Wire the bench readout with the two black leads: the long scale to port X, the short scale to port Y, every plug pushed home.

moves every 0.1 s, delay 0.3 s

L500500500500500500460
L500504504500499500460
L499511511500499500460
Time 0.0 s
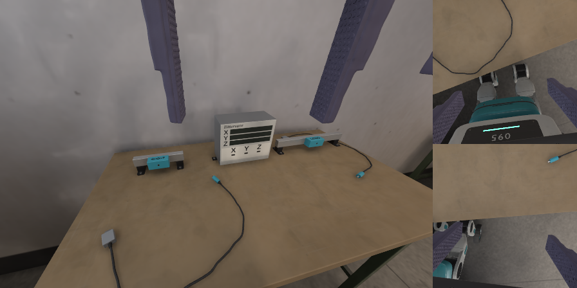C531 R603508316500600500600500500128e564476262 L508514285500600500600500500128e446471251 E500531

L499521522501497500460
L499532532501495500470
L498540539501494500500e500509519
L497543542502494500500e502511519
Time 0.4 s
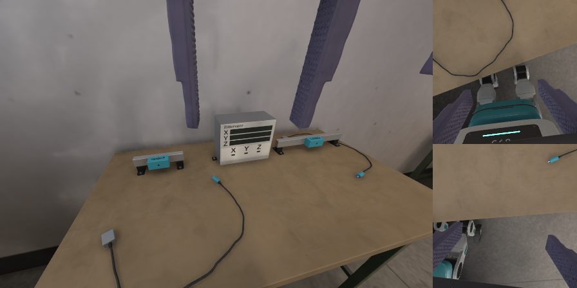C531 R603508316500600500600500500128e564476263 L508518289500600500600500501089e445471253 E500531

L498543542503494500500e503513521
L498544543503493500500e505515522
L498544543503492500500e508516522
L498544542503492500500e509518521
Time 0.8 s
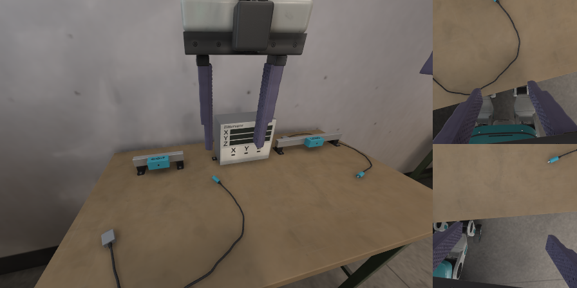C531 R603507316500600500600500500128e564476262 L507535306499600502599500511070e446475261 E500531

L498544542504491500500e508522523
L498545542505491501500e507527527
L498545542505490501500e505531528
L497545541506489502500e506535528
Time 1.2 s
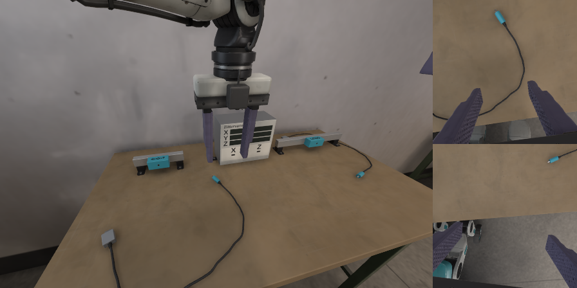C531 R603507316500600500600500500128e564476262 L506555325498600505597500523070e449483272 E500531

L497545539507488503500e507536523
L498545537508486503500e510537520
L498540531509485503500e511534516
L498532522510486504500e510527511
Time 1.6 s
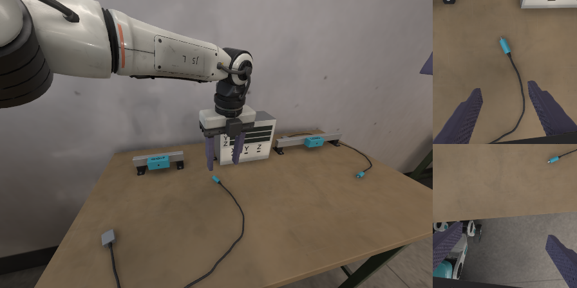C531 R603508316500600500600500500128e564476262 L505576343494599512592501538070e452498284 E500531

L498521513508489504500e508519506
L499511506506492503500e506511503
L499505502504495502500
hold
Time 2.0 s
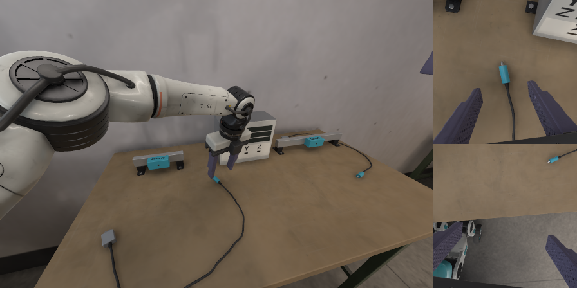C531 R603507316500600500600500500128e564476262 L503592354485596521582500557070e457513292 E500531

hold
hold
L500501501500500500462
L499506502
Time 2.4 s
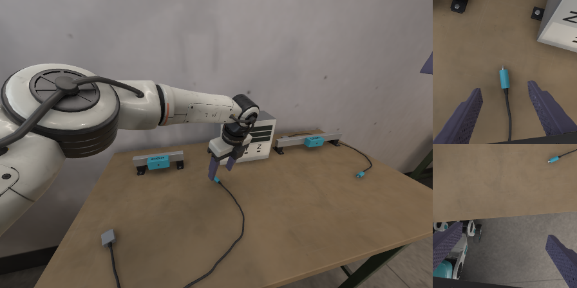C531 R603507316500600500600500500128e564476263 L503594356481595525579500562070e459515292 E500531

L498512503499501500500e498511505
L496517505e495516507
L495520506e497516506
L496519505
L497516504
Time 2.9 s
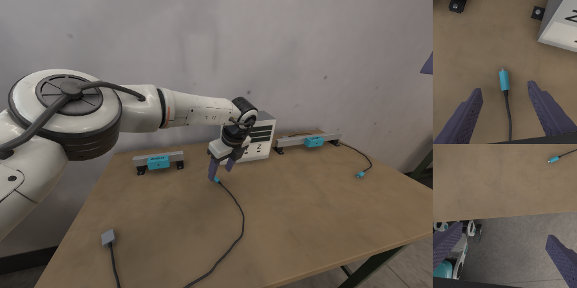C531 R603507316500600500600500500128e564476263 L503597356481595524579500561060e458518293 E500531

L498511504
L499507502
hold
hold
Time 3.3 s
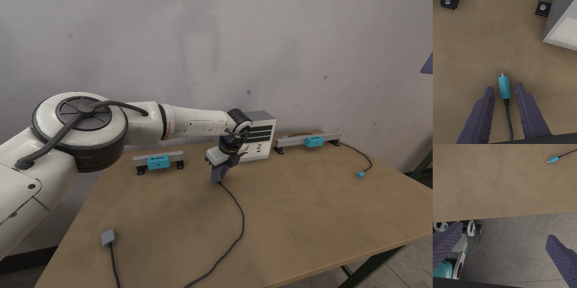C531 R603507316500600500600500500128e564476263 L501605359481595524579500561032e458524295 E500531

L500500500500500500468
hold
hold
hold
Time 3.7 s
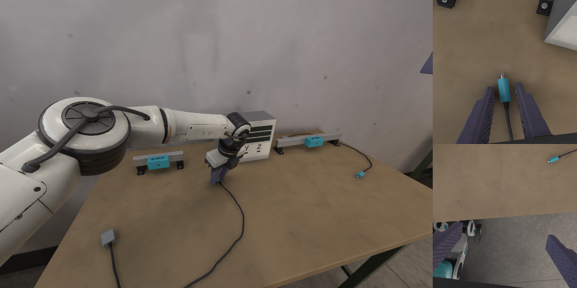C531 R603507316500600500600500500128e564476263 L501607359481595524579500561032e458525295 E500531

hold
hold
L499491500500501500500
L496480499500502500500
L483470496499505500500
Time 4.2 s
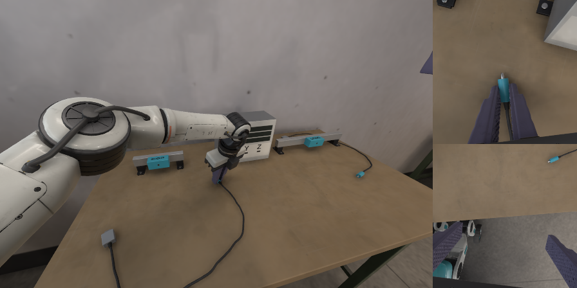C531 R603507316500600500600500500128e564476263 L500607359481595524579500561014e458525295 E500531

L467467493498509499500
L453473492498511499500
L444483491498511499500
L440492491499511500500e438484486
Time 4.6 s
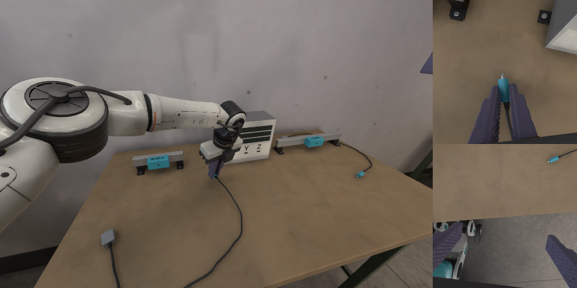C531 R603507316500600500600500500128e564476263 L497599358482595525582500558014e452519295 E500531

L439498492499511501500
L440503495500511501500
L443507499500510501500
L454510504500509501500
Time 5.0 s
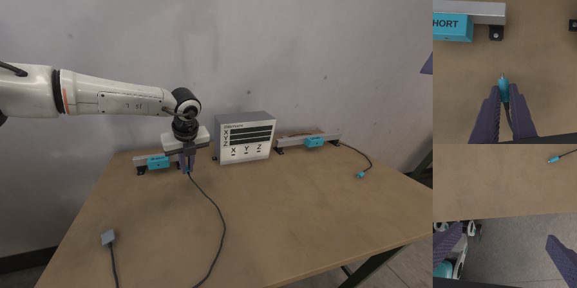C531 R603507316500600500600500500128e564476263 L471591354489596527591500540014e425509291 E500531

L467511509501508501500
L480510511501505501500
L491506510501502500500
L498503505
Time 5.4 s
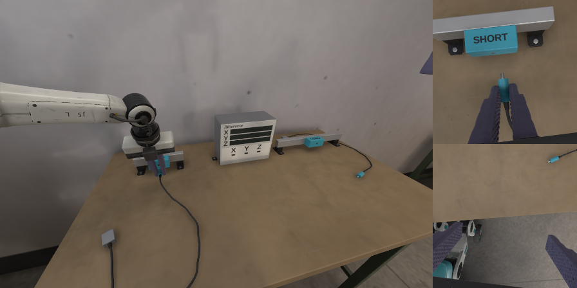C531 R603507316500600500600500500128e564476263 L448594355492596528597500526014e404511283 E500531

hold
hold
L500499501
L501499503
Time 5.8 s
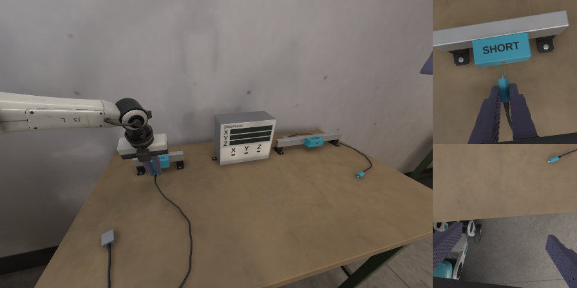C531 R603507316500600500600500500128e564476262 L444596358493595530597500523014e401514283 E500531

L502500504
L502500505
L501500506
L500500505
L499500505
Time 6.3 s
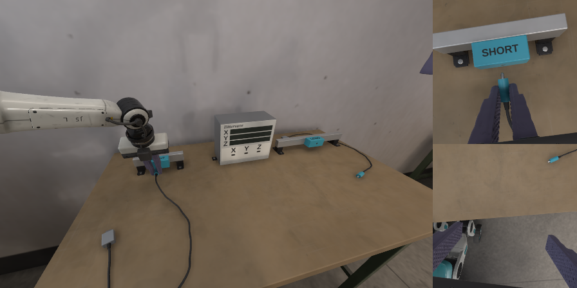C531 R603507316500600500600500500128e564476262 L445596359493595530597500523014e402515284 E500531

L499500505
L499500505e504498502
L499499506
L499500507
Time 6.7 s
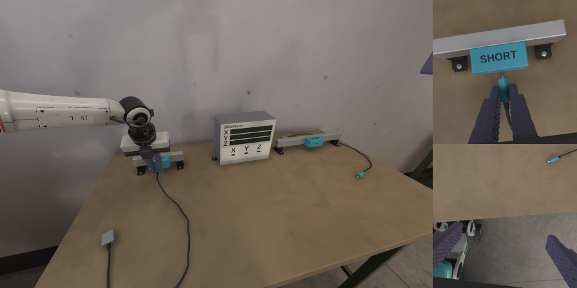C531 R603507316500600500600500500128e564476262 L445596362493595530597500523014e403515285 E500531

L499500508501501500500
L498500509
L498500511
L498500513
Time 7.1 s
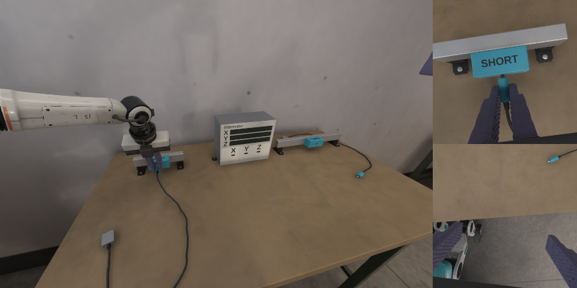C531 R603508316500600500600500500128e564476263 L444597363493596529597500523014e405515286 E500531

L498500512
hold
hold
L500500504
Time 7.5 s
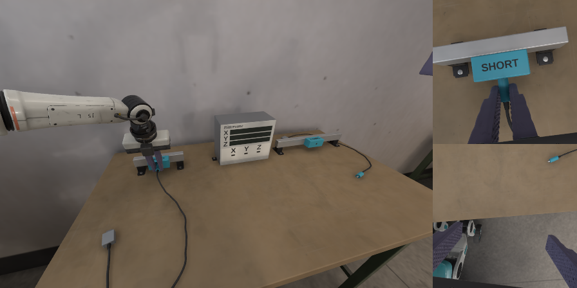C531 R603508316500600500600500500128e564476263 L444597365493596527597501522014e406516287 E500531

L501500499
L501499498
L501499498
hold
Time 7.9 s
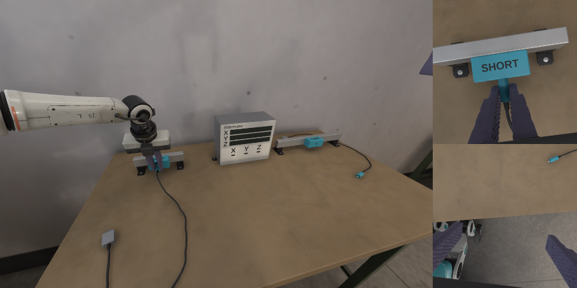C531 R603508316500600500600500500128e564476263 L444597364493596528597501522014e405516287 E500531

hold
L500500500500500500500
hold
hold
hold
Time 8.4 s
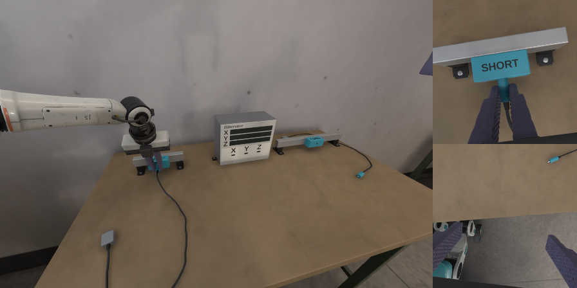C531 R603508316500600500600500500128e564476262 L444597364493595530598500522014e404516285 E500531

L500500499500500500520
hold
hold
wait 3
L500499500
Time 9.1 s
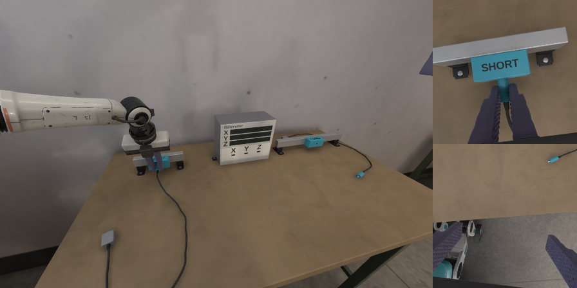C531 R603508316500600500600500500128e564476262 L444597364493595530598500522021e404516285 E500531

L501492497
L502483492
L502473480499498500500
L501465468499497500500
L499467456499494500500
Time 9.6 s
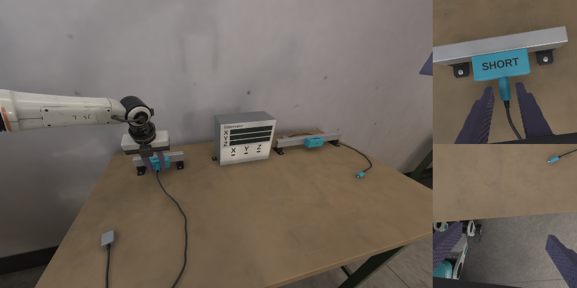C531 R603508316500600500600500500128e564476262 L444596364493595530598500522034e404515285 E500531

L496476447498492500536e480480472
L493487442498490500500e479485471
L490496440498488500500e477491471
L487505440499486500500e477497472
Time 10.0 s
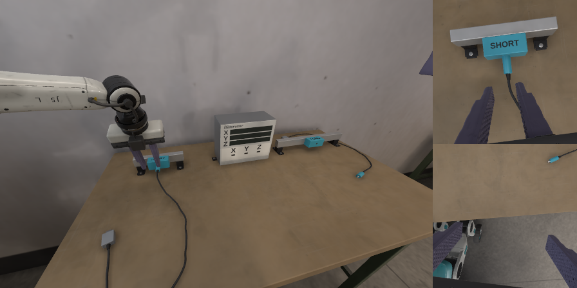C531 R603508316500600500600500500128e564476262 L445583353492595530597500526034e398507277 E500531

L486512441499486500500e478501474
L486518443499487500500
L486521447499488500500e479517484
L487523459499490501500e481519490
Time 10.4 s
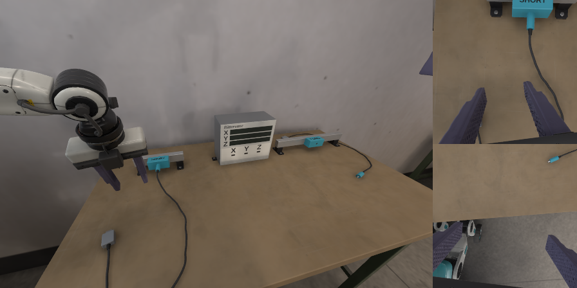C531 R603508316500600500600500500128e564476262 L440579324487595527590500544069e388503264 E500531

L489524473500493501500e488518496
L492520488e492516500
L495513501499499500500e497512504
L498506504e499507504
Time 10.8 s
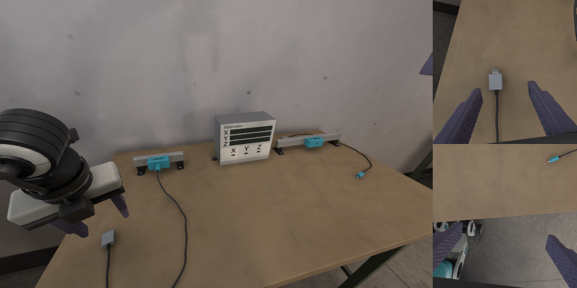C531 R603508316500600500600500500128e564476263 L435588302482595525581499559070e379508256 E500531

hold
L500500500
hold
hold
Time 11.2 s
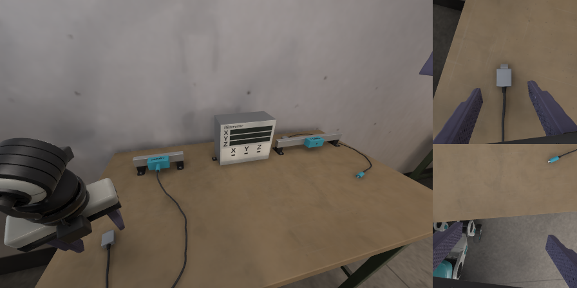C531 R603508316500600500600500500128e564476262 L432594300481595524579500561070e376514257 E500531

hold
hold
L501500501
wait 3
L498505501500503500474
L496511502500506500500
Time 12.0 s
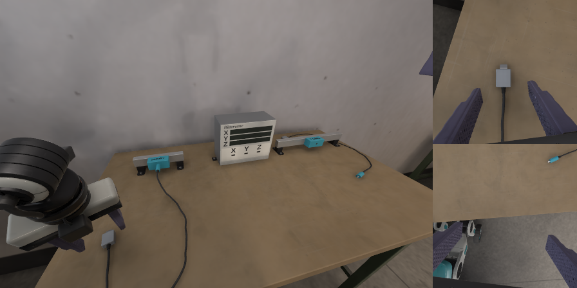C531 R603508316500600500600500500128e564476262 L432594300481595524579500561070e377514257 E500531

L494517504500508500500e493517497
L494521505500508500500e492522498
L495521505501505500500
L496518505501503500500
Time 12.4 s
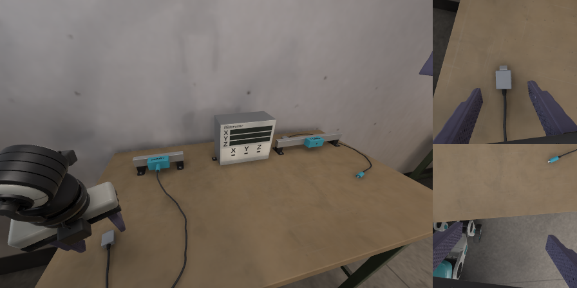C531 R603508316500600500600500500128e564476262 L431597301483595525583500556070e375516256 E500531

L498513504
L499507503e499508502
L499503501
hold
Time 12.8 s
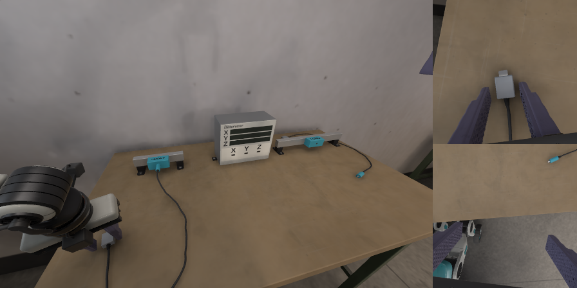C531 R603508316500600500600500500128e564476262 L429605303485595527587500550044e373523256 E500531

hold
L500500500500500500460
L500500500500500500460
L500500500500500500460
hold
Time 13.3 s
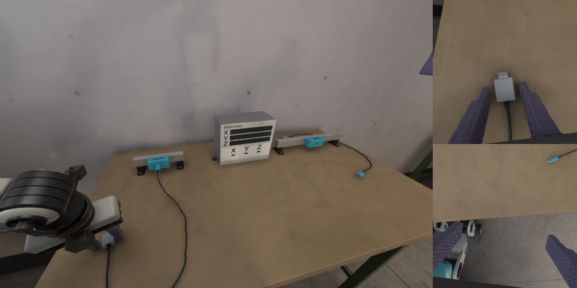C531 R603508316500600500600500500128e564476262 L429607304485595527587500550044e372525256 E500531

L500500500500500500473
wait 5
L500491500
L501479501500499500500
L502465509499496500500
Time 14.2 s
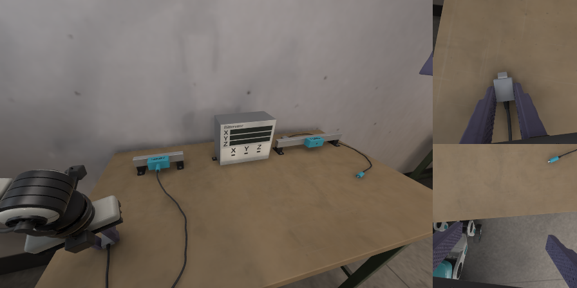C531 R603508316500600500600500500128e564476262 L429607304485595527587500550027e372525256 E500531

L503455520499493500500
L506458533499492500500e519474517
L508466542500493500500e524476523
L508475541501495501500e523482522
